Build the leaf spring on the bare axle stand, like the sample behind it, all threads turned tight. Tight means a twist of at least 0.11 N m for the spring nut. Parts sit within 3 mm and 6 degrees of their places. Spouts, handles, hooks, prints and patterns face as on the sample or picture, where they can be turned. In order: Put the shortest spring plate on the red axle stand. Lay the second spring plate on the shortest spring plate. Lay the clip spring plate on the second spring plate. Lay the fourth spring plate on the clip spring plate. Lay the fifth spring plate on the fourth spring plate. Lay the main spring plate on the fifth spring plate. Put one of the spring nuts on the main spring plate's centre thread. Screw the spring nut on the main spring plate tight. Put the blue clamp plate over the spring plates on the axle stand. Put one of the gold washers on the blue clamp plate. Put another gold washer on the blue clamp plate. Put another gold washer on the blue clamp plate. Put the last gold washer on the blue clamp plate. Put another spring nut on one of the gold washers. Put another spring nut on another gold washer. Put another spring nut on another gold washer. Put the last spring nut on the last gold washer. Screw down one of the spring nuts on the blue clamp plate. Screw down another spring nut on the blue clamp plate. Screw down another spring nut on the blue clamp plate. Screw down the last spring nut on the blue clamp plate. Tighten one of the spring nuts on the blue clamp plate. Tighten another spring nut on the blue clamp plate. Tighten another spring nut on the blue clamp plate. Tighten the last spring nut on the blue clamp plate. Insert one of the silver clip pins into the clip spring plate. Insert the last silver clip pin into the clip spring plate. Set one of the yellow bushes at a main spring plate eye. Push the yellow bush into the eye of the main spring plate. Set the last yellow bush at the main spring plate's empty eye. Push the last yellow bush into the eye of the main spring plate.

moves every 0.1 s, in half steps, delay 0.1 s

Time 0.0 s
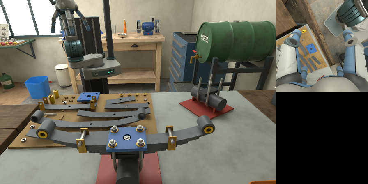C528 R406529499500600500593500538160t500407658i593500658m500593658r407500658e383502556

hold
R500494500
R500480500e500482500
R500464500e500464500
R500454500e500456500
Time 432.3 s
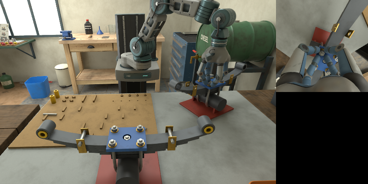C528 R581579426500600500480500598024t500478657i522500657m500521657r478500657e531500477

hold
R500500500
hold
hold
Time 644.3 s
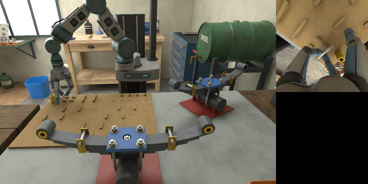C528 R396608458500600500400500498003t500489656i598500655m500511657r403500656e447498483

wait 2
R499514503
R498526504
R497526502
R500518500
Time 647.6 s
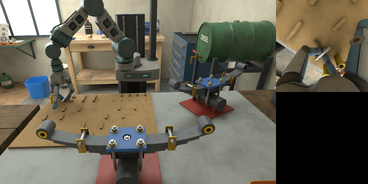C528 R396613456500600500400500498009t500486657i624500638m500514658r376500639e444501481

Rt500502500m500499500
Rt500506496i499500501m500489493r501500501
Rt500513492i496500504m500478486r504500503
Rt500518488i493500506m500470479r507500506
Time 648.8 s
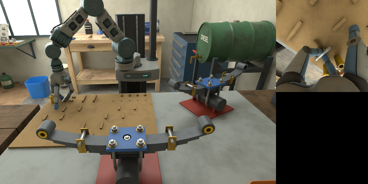C528 R396613456500600500400500498003t500489656i608500651m500511657r393500651e444501481

R500476500i494500503m500472480
R500472500i498500501r504500502
R500476500r501500500
Ri498500501
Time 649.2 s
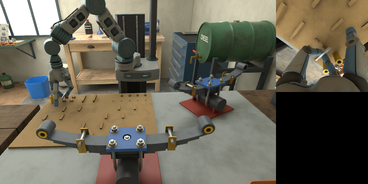C528 R396608456500600500400500498003t500489656i602500654m500511657r398500654e446499482

Rr502500501
hold
Ri498500501r504500502
hold
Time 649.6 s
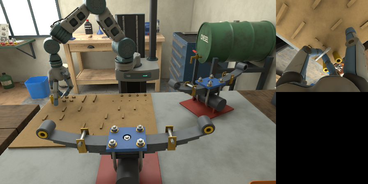C528 R396607456500600500400500498003t500489656i601500655m500511657r400500655e447499482

hold
R506494498
R516488495
R536476486500498500500
R558466479500496500500
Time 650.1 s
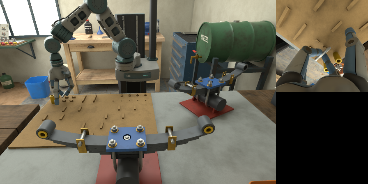C528 R398606455500600500400500498003t500489656i600500655m500511657r402500656e448498483

R581460479500494500500
R594460480500494500500
R603464483502494499500
R607468486502492499500
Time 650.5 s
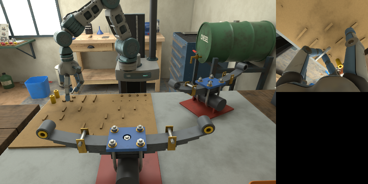C528 R416597450500600500400500494003t500489656i600500655m500511657r402500656e463493485

R607472486500492500500
R608472487500494500500
R608472487501494497500
R608470487501494497500
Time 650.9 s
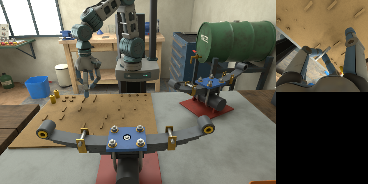C528 R439591447499600500401499489003t500489656i600500655m500511657r402500656e482490490

R608472487502492499500
R608472490502492499500
R609474492499494498500
R608474495499494498500
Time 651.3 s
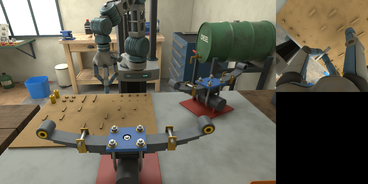C528 R463585444499600500401499484003t500489656i600500655m500511657r402500656e496489498

R610474501502492499500
R610474501502492499500
R609476503499492498500
R609478506499494498500
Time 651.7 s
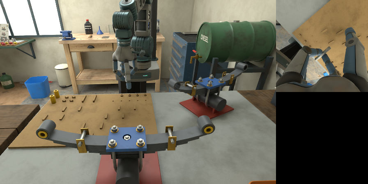C528 R486580444499600500402499479003t500489656i600500655m500511657r402500656e507489507

R609478511502494499500
R609478513502492499500
R609480518500492500500
R608482521499494498500
